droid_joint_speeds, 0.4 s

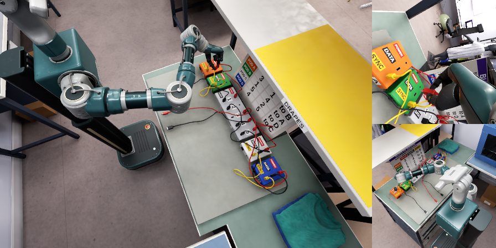R joints 82 18 -87 83 36 -88 44, 662 -38 974, 8 -49 -87, 98 18 -1, 2, tips 16 34 124, 16 56 125, 6 45 63, -10 43 56, -22 42 51. Torso joints 705. Base. Camera 324 -592 1723, 9 37 -92, 93 -35 -5

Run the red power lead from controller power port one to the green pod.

[-0.08, -0.43, -0.26, -0.92, -0.31, 0.02, -0.10, 1.00, 0.000, 0.000, 0.000, 0.000, 0.000, 0.000, 0.000, 0.000, 0.000, 0.000, 0.000, 0.000, 0.000, 0.000, 0.000, 0.000, 0.000, 0.000, 0.000]
